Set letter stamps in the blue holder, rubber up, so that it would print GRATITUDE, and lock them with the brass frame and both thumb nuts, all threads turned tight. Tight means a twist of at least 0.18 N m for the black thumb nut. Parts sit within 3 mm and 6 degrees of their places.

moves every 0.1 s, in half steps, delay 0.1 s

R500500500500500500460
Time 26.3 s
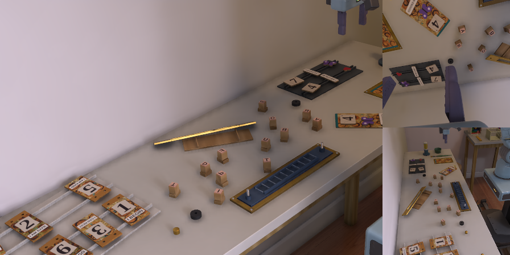C530 R578626572500600500423499437072e602545500

R496504499500498500460
R490510501500494500460
R475528503500486500466
R457552504500476500500
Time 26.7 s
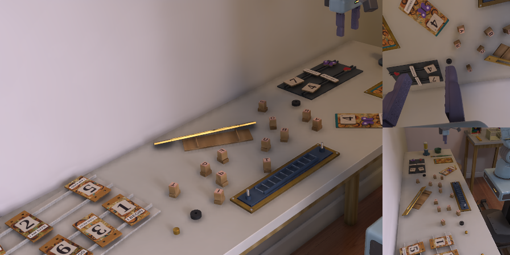C530 R576628572500600500425500434041e601546500

R443568504500468500500
R437576505500462500500
R434578507500462500500
R432578507502462500500
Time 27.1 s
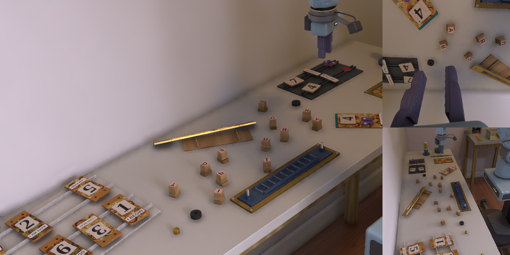C530 R564643573500600499444499417027e594550507

R435576505502462500500
R435576505500462500500
R434576509500462500500
R434576509502462500500
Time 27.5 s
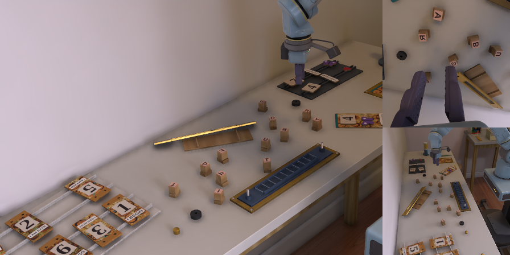C530 R549660574500600499470499405027e584559517

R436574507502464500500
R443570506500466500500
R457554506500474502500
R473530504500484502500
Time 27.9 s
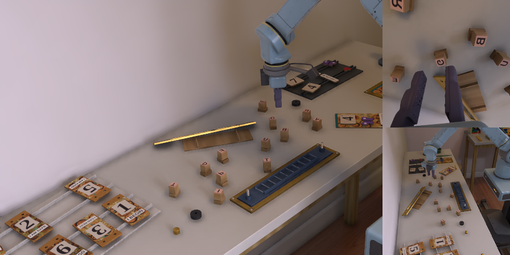C530 R536676575501600500497500400027e574571525

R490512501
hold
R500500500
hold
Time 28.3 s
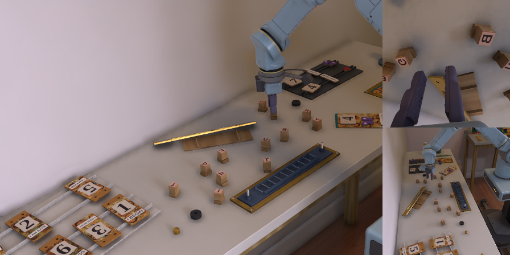C530 R533679576500600500502500400027e572574527

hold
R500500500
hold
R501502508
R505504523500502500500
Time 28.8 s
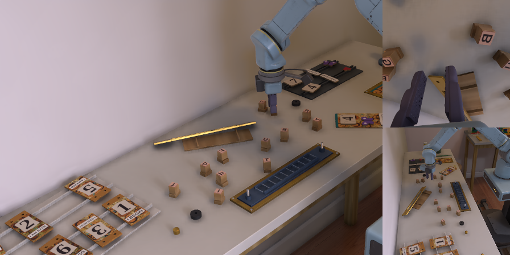C530 R533678576500600500501500400027e572574527

R509508552500504500500
R513510583500508500500
R515512583500508500500
R510508556500506500500
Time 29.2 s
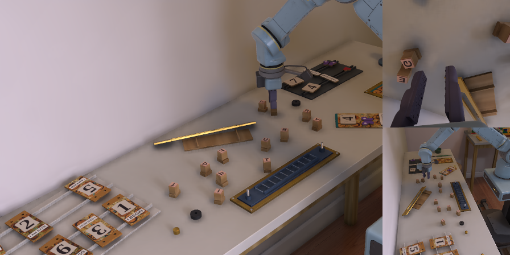C530 R535680587500600500498500400027e573580534

R504504529
hold
hold
hold
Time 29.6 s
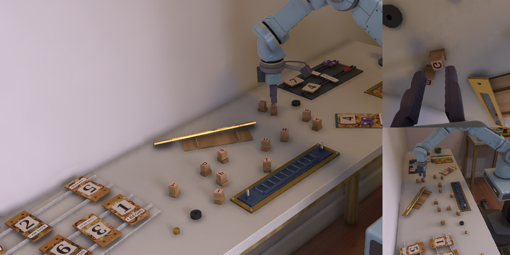C530 R536681595500600499495499400027e573585538

hold
R502502502
R502506502
R500516502
R500524502
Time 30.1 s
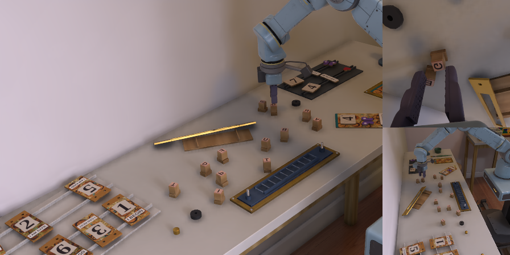C530 R537682595500600500495500400027e573585539

R500526502
R500522502
R500514502
R499506504500500500473
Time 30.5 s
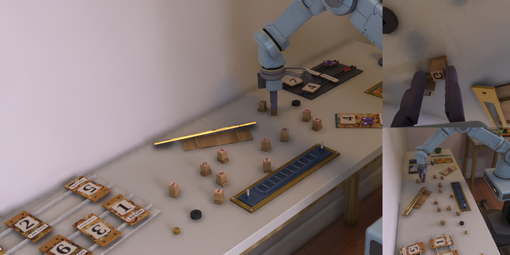C530 R536687596500600500495500400027e572588540

hold
hold
hold
hold
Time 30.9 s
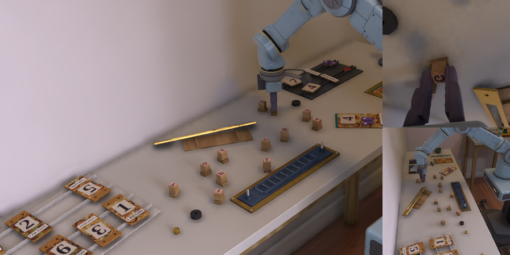C530 R536688596500600500495500400016e572589541

hold
R500498500
R500488500
R500472500
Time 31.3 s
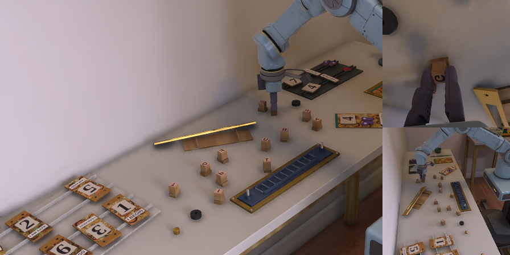C530 R536688596500600500495500400016e572589541

R500448498502502500500
R501434494500508500500
R504448474500528500500e497460463
R506476454500550500500e486460454
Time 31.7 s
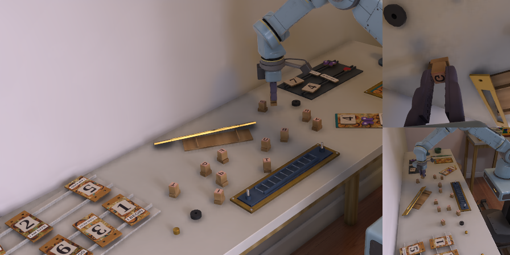C530 R536677595500600500493500400016e574583537

R507492432500570500500e481460445
R513498423500584500500e478460436
R511500417500592500500
R511500417498594500500
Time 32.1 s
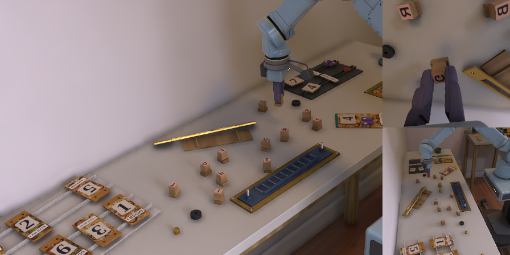C530 R538674582499600500446500416016e571574525

R513500419498592500500
R515500421500590500500
R515500419500592500500
R517500420498592500500
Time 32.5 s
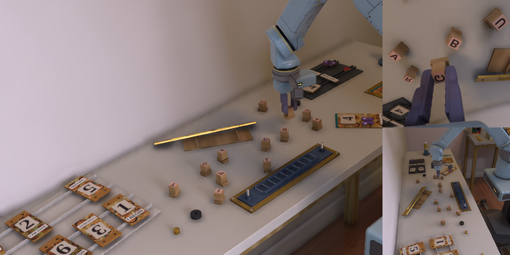C530 R542674564499600500404500472016e566567510

R517500418498594500500
R519500420500592500500
R519500424500588500500e482488425
R517500432500580500500e483492431
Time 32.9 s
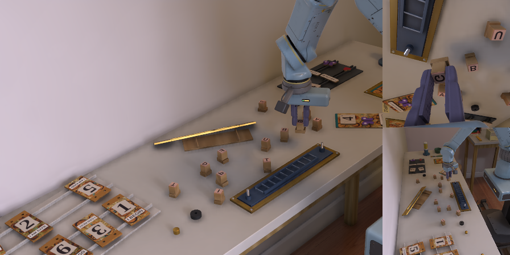C530 R546674546500600500409499541016e563562495

R513504449498558498500e490498456
R508510471498534500500e493502479
R504512488500514500500e493504495
R500510498e494504503
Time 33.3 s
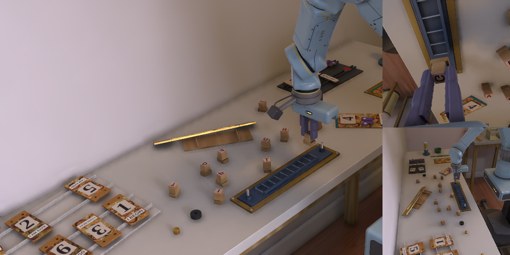C530 R548675535500600500436500577016e561562484

R500506500500500500500e497504504
hold
R500500500
hold
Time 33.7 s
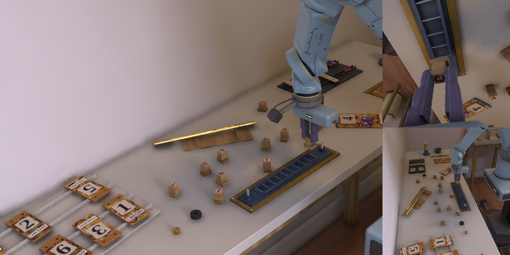C530 R549677535500600500437500578016e560562485

R500502500
R500508500
R500516500
R500526500
R500534500
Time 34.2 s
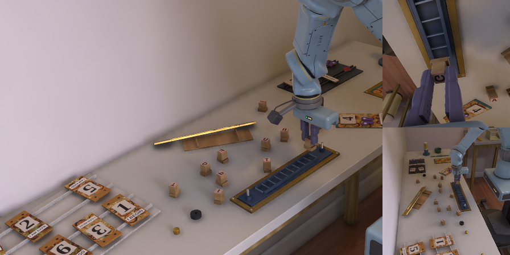C530 R549678535500600500437500577016e559563486

R500530500
R500520500
R500514498
R500510500
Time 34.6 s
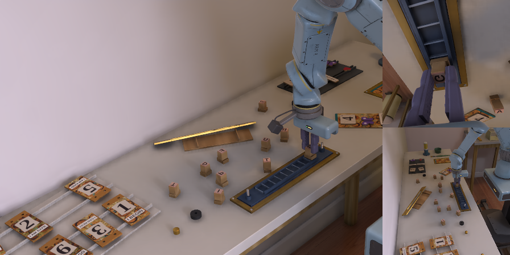C530 R549685535500600500437500578016e556566489

hold
hold
R500502500500500500511
hold
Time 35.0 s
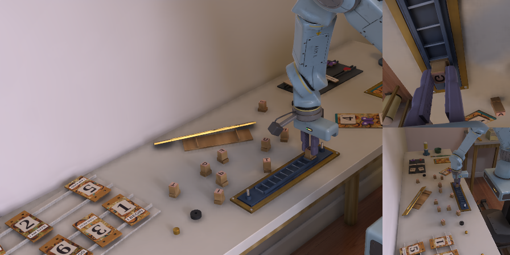C530 R549685535500600500437500577016e556567490

R500502500
hold
R498494502
R497482504
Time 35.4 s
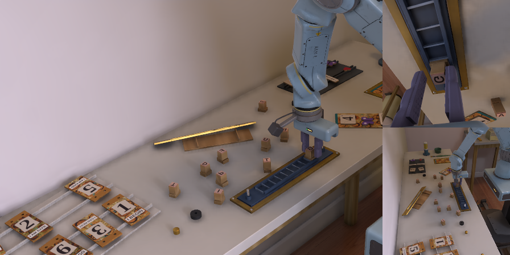C530 R549686535500600500437500577027e556567490

R499472508500504500500
R502468514500508500500
R507476535500524500500
R514490571500548500500
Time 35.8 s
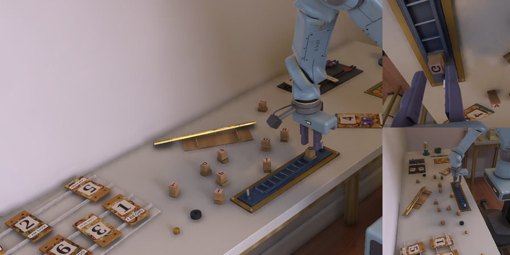C530 R548681536500600500439500579027e558565488

R519502599500564500500
R523506612500574500500
R527504613500578500500
R527504613502578500500
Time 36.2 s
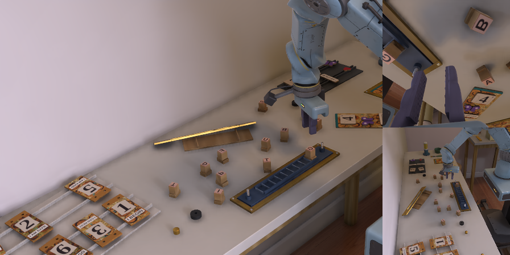C530 R552680556500600500480500598027e553573497

R525506610502576500500
R524506606500574500500
R519504583500558500500
R511502552502536500500
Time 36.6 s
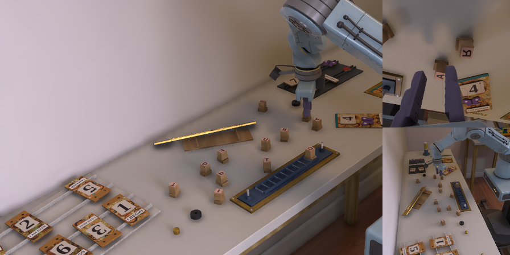C530 R557681580500600499537501593027e548587512

R505502523502516500500
hold
hold
hold
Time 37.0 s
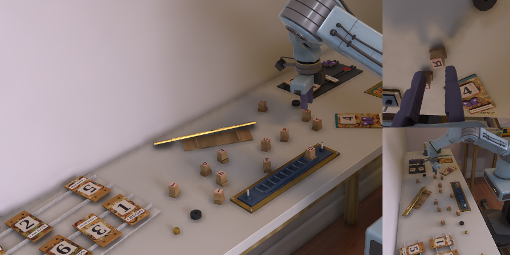C530 R559681587500600500553500585027e548591517

hold
R496502501500502500500
R494506501
R496516499
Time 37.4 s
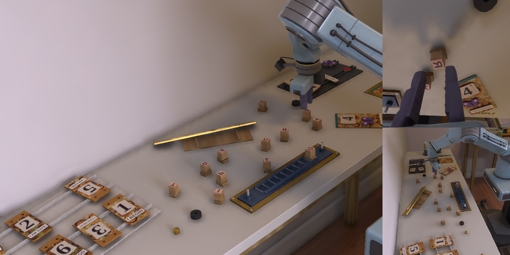C530 R559681587500600500553500584027e548592517

R498526500
R500528500
R500522498
R499514496
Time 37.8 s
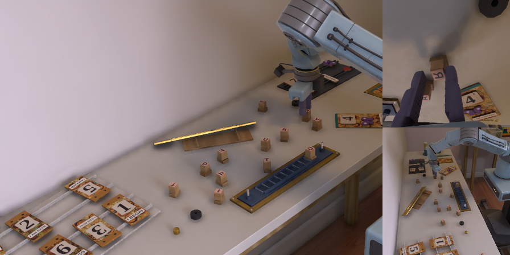C530 R558687587500600500553500584027e547594518

R496508497500500500473
hold
hold
hold
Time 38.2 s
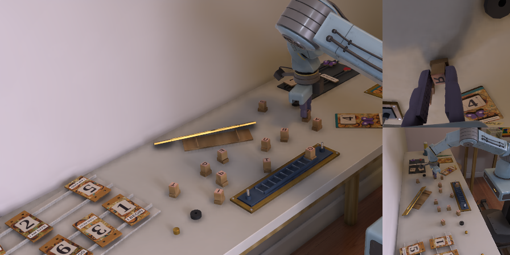C530 R558688587500600500554500584017e546596518

hold
hold
R500498500
R500488500
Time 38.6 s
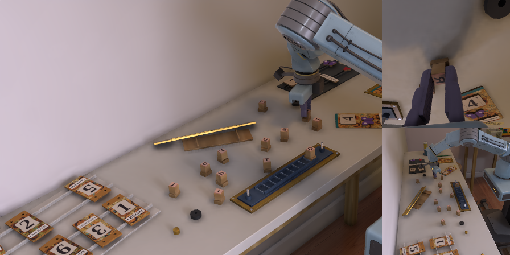C530 R558688587500600500553500584016e546596518

R500472498
R500450498
R499436494500496500500
R493446475500482500500
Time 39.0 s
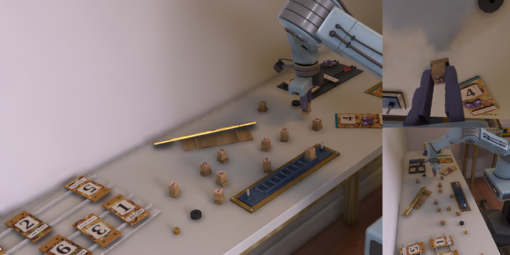C530 R558680586500600500553500585016e547592516

R487472450500466500500
R480490423500450500500e504454442
R475498404500438500500e507450432
R472500393498432500500e514446429
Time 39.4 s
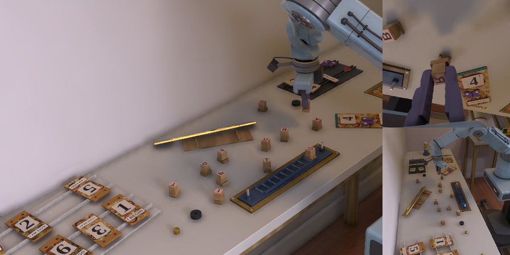C530 R555674573500600500525500597016e549581507

R473500391498430500500
R472500393500430500500
R472500395500430498500
R474500395498432498500
